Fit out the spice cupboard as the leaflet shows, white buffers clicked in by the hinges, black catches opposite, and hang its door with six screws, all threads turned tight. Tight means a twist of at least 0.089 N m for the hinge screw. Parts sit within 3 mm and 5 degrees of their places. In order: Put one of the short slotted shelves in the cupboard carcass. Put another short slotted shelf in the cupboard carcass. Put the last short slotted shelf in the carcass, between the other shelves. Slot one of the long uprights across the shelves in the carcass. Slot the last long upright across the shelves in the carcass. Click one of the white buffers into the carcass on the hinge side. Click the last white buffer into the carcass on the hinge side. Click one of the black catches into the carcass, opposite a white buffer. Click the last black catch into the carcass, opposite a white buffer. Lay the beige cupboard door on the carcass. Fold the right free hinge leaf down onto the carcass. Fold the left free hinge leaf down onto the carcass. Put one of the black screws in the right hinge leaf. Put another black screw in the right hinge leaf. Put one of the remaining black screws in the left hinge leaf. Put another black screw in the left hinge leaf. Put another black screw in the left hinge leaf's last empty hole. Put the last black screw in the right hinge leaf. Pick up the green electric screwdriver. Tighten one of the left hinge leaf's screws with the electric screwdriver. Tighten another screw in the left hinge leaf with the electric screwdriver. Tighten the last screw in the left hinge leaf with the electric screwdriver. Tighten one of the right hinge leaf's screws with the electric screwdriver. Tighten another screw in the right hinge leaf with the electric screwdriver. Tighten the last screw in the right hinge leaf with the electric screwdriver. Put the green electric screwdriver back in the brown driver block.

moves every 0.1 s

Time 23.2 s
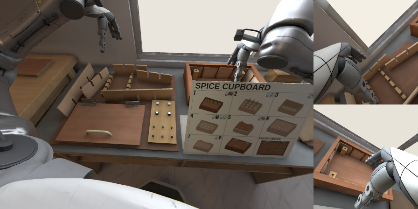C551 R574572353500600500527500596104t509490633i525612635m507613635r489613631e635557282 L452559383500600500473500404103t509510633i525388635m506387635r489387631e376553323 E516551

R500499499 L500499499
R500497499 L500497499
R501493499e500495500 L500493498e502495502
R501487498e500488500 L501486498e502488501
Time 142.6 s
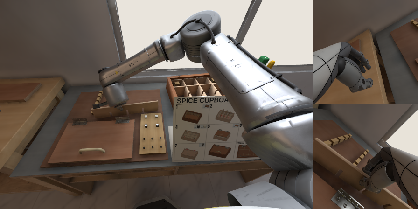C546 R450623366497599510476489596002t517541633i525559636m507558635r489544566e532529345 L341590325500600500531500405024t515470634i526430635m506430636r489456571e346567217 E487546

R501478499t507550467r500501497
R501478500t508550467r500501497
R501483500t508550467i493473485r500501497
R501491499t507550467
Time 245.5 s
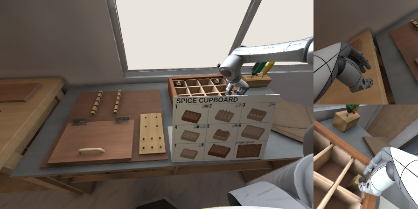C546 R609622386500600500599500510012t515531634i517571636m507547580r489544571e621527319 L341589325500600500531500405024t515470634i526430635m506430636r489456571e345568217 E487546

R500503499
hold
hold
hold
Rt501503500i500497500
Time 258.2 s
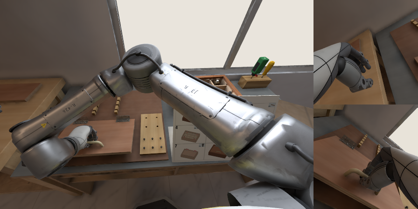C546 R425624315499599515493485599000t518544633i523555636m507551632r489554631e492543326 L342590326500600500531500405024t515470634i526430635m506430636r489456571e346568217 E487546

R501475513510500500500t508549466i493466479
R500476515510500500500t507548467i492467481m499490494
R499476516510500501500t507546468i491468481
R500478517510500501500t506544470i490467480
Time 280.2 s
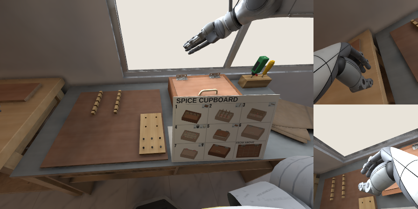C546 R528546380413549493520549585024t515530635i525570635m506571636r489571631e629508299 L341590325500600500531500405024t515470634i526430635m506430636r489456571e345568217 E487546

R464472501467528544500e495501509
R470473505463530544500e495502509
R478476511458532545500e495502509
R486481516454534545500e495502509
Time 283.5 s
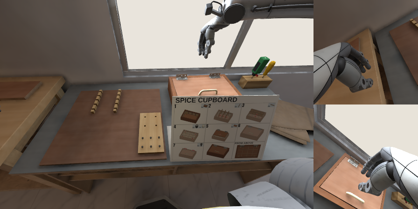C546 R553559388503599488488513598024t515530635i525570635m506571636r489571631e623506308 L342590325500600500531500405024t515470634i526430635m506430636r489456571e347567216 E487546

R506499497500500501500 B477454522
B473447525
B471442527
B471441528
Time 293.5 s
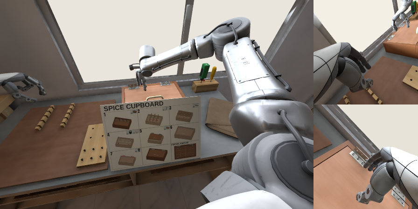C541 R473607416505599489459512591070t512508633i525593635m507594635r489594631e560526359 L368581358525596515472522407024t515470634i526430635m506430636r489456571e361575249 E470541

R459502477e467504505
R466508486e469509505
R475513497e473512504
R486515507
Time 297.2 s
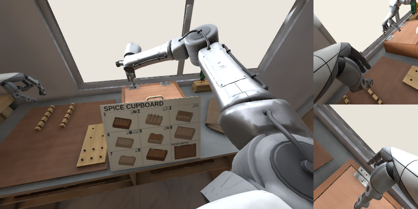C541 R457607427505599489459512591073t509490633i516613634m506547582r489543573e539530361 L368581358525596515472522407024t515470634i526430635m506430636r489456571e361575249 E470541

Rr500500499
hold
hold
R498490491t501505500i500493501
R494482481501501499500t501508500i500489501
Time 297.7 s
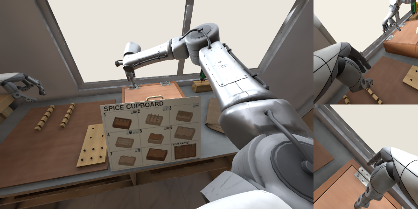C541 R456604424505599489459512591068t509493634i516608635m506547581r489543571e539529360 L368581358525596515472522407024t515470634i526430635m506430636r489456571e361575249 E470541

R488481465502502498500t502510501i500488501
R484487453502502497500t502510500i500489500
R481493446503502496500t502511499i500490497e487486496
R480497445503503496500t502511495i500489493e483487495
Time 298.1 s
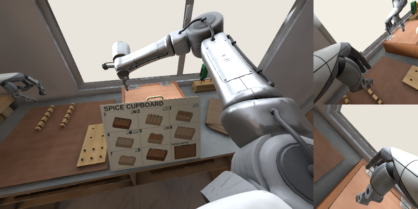C541 R450600406509599493463509592047t512507633i516592634m506547581r489543571e539522359 L368581358525596515472522407024t515470634i526430635m506430636r489456571e361575249 E470541

R480499444502503496500t503510492i500490490e478489495
R480499443502502496500t502510490i500490491e475490494
R480499444502502496500t502510493i500491495
R480499444502503496500t502510496i501490498
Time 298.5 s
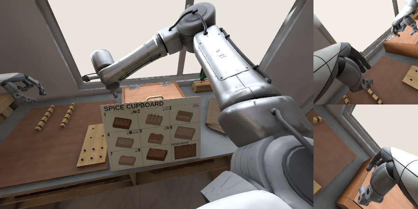C541 R441600384514599497467508594027t515520623i517579624m506547581r489543571e530517357 L368581358525596515472522407024t515470634i526430635m506430636r489456571e361575249 E470541

R480499444502503496500t501508499i501490500
R480499443503502496500i501489500e461494488
R480499444503502496500t501503500i501495500e458491484
R481500445502503496500t501503500i501495500
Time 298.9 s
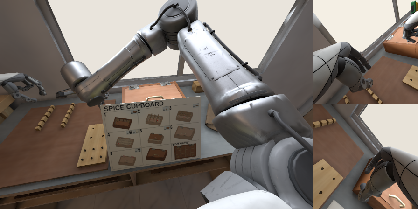C541 R433600361519598501471505596016t516526622i518569624m507547580r489543571e516514352 L368581358525596515472522407024t515470634i526430635m506430636r489456571e362575249 E470541

R481502445502503496500t501505500
R481505446502502496500
R481509447502502496500t501505500
R482512447503502496500t501505500e453508474
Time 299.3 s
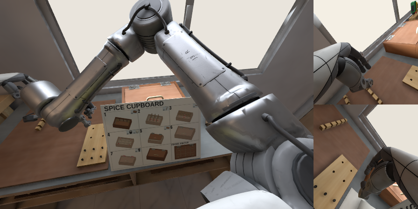C541 R425603339524597503474503597009t517532622i519567624m507547581r489543571e498513343 L368581358525596515472522407024t515470634i526430635m506430636r489456571e362575249 E470541

R483517449503503496500t500505499i500495498m500500499r500500499e454511472
R484523452502503497500t500501500i500499500m500500499r501500500e456515471
R486531458502502497500t500501500m501500500e460524474
R488538465502501498500m500500501e465530477
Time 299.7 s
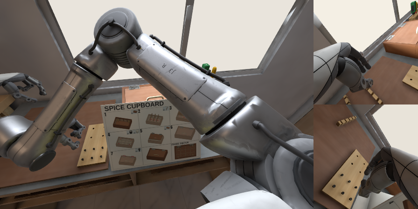C541 R419614321529595506478500598005t517535622i519566624m507547580r490543571e480519332 L368581358525596515472522407024t515470634i526430635m506430636r489456571e362575250 E470541

R492543474501501499500r499500500
R495545483r499500500
R499539492500500500500
R501530497
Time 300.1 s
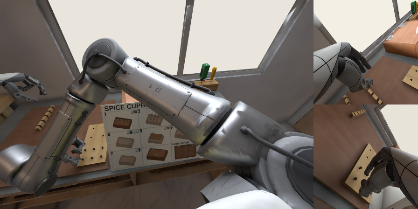C541 R417631314531595507479500598005t517535622i519566624m507547580r489543571e471533326 L369581358525596515472522407024t515470634i526430635m506430636r489456571e362575250 E470541

R501515499
hold
hold
hold
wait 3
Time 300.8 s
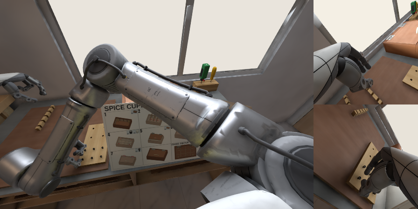C541 R416633314530595507479500598005t517535622i519566624m507547580r489543571e470536326 L369581358525596515472522407024t515470634i526430635m506430636r489456571e362575250 E470541

R502500501
hold
hold
hold
R501502499
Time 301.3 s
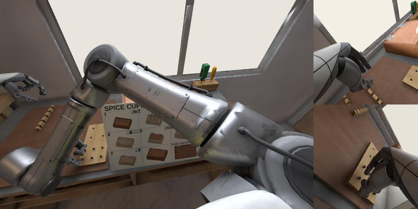C541 R417634315530595507479500598005t517535622i519566624m507547580r489543571e471536326 L369581358525596515472522407024t515470634i526430635m506430636r489456571e362575250 E470541

R501506499
R502508500
R502508500
R501507500
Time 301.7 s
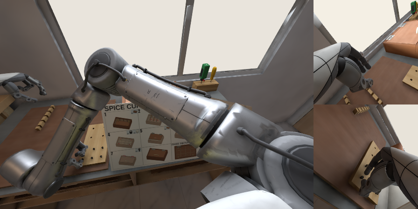C541 R417637315530595507478500598005t517535622i519566624m507547580r489543571e470538326 L369581358525596515472522407024t515470634i526430635m506430636r489456571e362575250 E470541

R501506500
hold
hold
hold
Rt500503500i500497500
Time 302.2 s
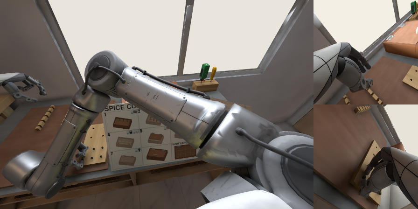C541 R417638315530595507479500598005t517535622i519566624m507547580r489543571e470540326 L369581358525596515472522407024t515470634i526430635m506430636r489456571e362575250 E470541

Rt501505500i500495500
hold
Rt501505500i501495500
Rt500502500i500498500
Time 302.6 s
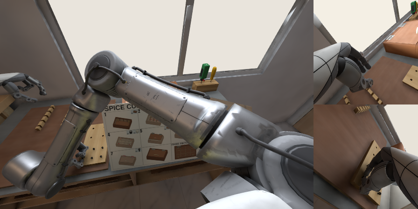C541 R417638315530595507479500598000t518540622i519562624m507547580r489543571e470539326 L369581358525596515472522407024t515470634i526430635m506430636r489456571e362575250 E470541

Ri500498499m500500499r500500499
Rt500501499m500500497r500500498
Rr500500497
Rm500500497
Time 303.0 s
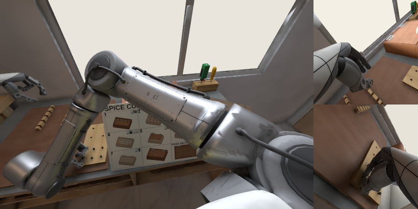C541 R417638315530595507479500598000t518540622i519562623m507547578r489543569e470540326 L369581358525596515472522407024t515470634i526430635m506430636r489456571e362575250 E470541

hold
hold
hold
R501498499
R501496499
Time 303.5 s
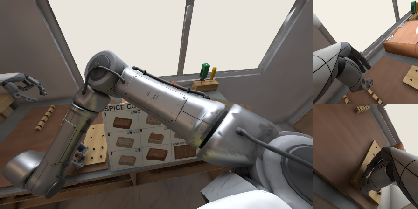C541 R417638315530595507479500598000t518540622i519562624m507547576r489543568e470539326 L369581358525596515472522407024t515470634i526430635m506430636r489456571e362575250 E470541

R502492500e500493499
R502487500
R501479501
R501469501
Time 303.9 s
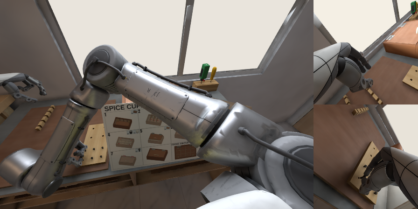C541 R417634315530595507479500598000t518540622i519562624m507547576r489543568e471535326 L369582358525596515472522407024t515470634i526430635m506430636r489456571e362575250 E470541

R503458504
R505450508
R506447513e518465508
R509447519e521465509
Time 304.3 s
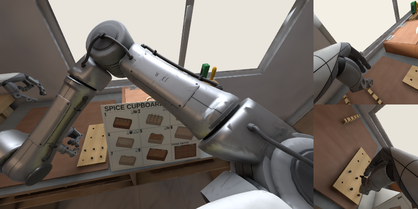C541 R418615318530595507478500598000t518541622i519561623m507547576r489543568e476522329 L369581358525596515472522407024t515470634i526430635m506430636r489456571e362575250 E470541

R512452528t500501500i500499500r500501499e526469513
R514459536e529476516
R516469543t500502501i500498501m500500504r500500503e531484519
R519478548t500504501i500496501e532489520
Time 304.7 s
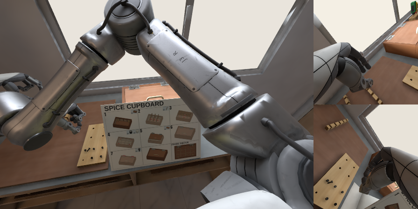C541 R423597332530595507479500598000t518542622i519560624m507547577r489544568e489510335 L369581358525596515472522407024t515470634i526430635m506430636r489456571e362575250 E470541

R521487551i501495500
R521493552t500502499i500497499
R519498548t501503498i501497498m500501499r500500499
R513500529t500503499m500500497r500500498
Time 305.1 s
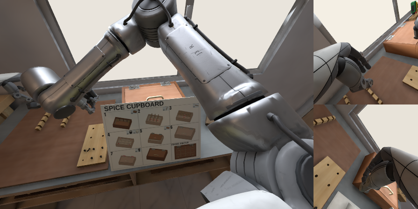C541 R430594353530595506479500598000t519544622i519557624m507547580r489544571e502509344 L368581358525596515472522407024t515470634i526430635m506430636r489456571e362575249 E470541

Rr500500497
Ri500497499m500500498
hold
Rm500500499
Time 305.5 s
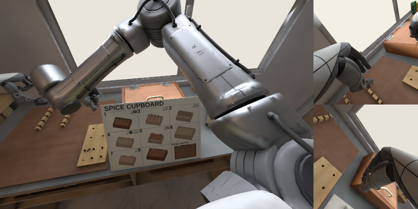C541 R431594355530595507479500598000t519544623i519557624m507547577r489544568e503510345 L368581358525596516472523407024t515470634i526430635m506430636r489456571e362575250 E470541

hold
R501502496t500502499i500498499
R500508487t500498499i500502499m500500501r500500501
R498516476t499493500i499507500m500500502r500500503
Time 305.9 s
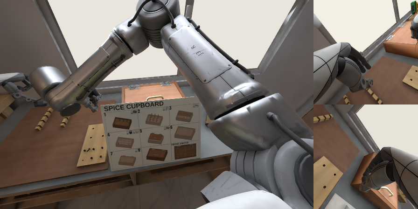C541 R431596353530595507479500598000t519544622i519558624m507547576r489544568e502510344 L368581358525596515472522407024t515470634i526430635m506430636r489456571e362575249 E470541

R497523466t499491500i499509500m500500502
R496528460m499500502
R496529458m499500502r500500501
R496529459e472517487
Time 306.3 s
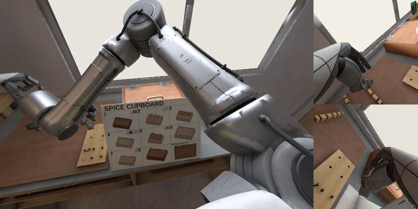C541 R429607339530595507479499598005t517536622i518566624m507547579r489544571e493516341 L368581358525596515472522407024t515470634i526430635m506430636r489456571e362575250 E470541

R497530460m500500501
R497529463
R497529467
R498529473
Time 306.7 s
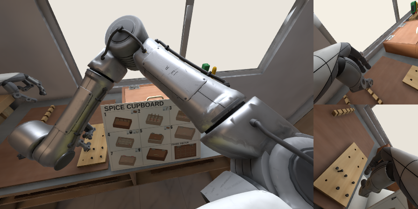C541 R427619323530595507478500598005t517535622i518567624m507547580r489544571e482524336 L368581358525596515472522407024t515470634i526430635m506430636r489456571e362575250 E470541

R499530479
R500528485
R500525492
R501518497
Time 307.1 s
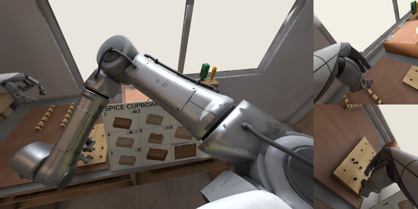C541 R427631317530595507479500598005t517535622i518567624m507547580r489544571e477533333 L369581358525596515472522407024t515470634i526430635m506430636r489456571e362575250 E470541

hold
R501501499
hold
hold
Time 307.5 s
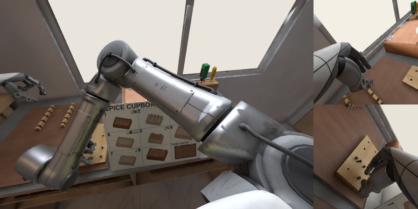C541 R426633316530595507479500598005t517535622i518567624m507547580r489544571e476535333 L369581358525596515472522407024t515470634i526430635m506430636r489456571e362575250 E470541

R501504499
R501509499e496507497
R501511499e496508497
R501509500
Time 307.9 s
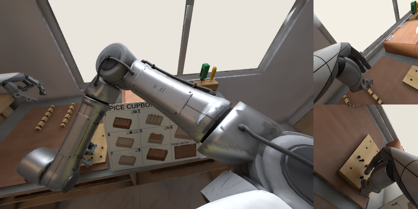C541 R426637316530595507479500598005t517535622i518567624m507547580r489544571e475537332 L368581358525596515472522407024t515470634i526430635m506430636r489456571e362575250 E470541

R502506499
hold
hold
R501501500
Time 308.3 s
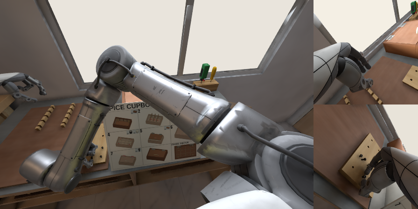C541 R426638316530595507479500598005t517535622i518567624m507547580r489544571e475538332 L369581358525596515472522407024t515470634i526430635m506430636r489456571e362575250 E470541

R501502500
hold
hold
R501500499t500504500i500497501
R501499499t501505500i501496501
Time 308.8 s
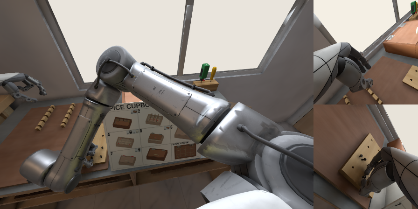C541 R426638316530595507479499598003t517537622i518566624m507547580r489544571e475538332 L368581358525596515472522407024t515470634i526430635m506430636r489456571e362575250 E470541

Rt501505500
Rt501505500i501494500
Rt501505500i500495500
Rt500501499i500498499
